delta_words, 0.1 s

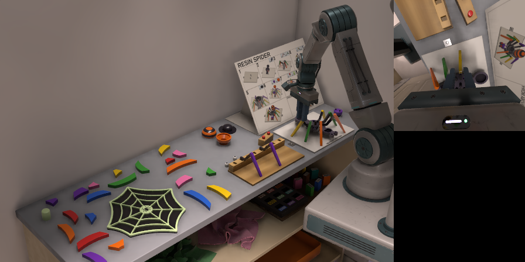R 406 1017 1890, 0 100 0, -49 0 87, 20. Base. Camera 1108, 0 50 87, 100 0 0

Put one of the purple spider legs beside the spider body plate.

R left 22 up 25 near 30 ccw 16 B500500500
